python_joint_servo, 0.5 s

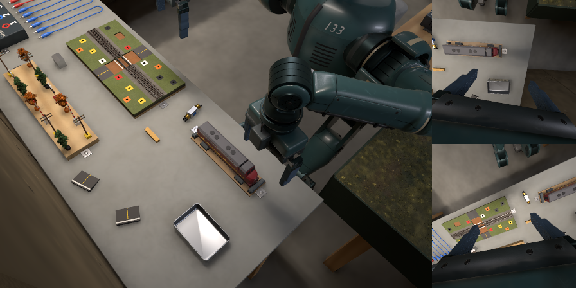R joints 139 32 -115 86 -51 97 -133, 448 -173 254, 0 0 -100, 0 100 0, 110. L joints 135 43 -117 87 -59 98 -141, 466 253 221, 0 0 -100, 0 100 0, 110. Torso joints 297. Camera 746 473 789, -31 -44 -84, -85 53 4
right.servo_j([2.425, 0.563, -2.014, 1.501, -0.882, 1.697, -2.321])
right.gripper.move(0.110)
left.servo_j([2.361, 0.744, -2.037, 1.522, -1.022, 1.711, -2.460])
left.gripper.move(0.110)
torso.move(0.297)

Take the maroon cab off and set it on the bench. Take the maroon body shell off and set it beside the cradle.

right.servo_j([2.383, 0.501, -2.013, 1.491, -0.827, 1.640, -2.133])
right.gripper.move(0.070)
left.servo_j([2.345, 0.760, -2.045, 1.530, -0.984, 1.688, -2.328])
left.gripper.move(0.066)
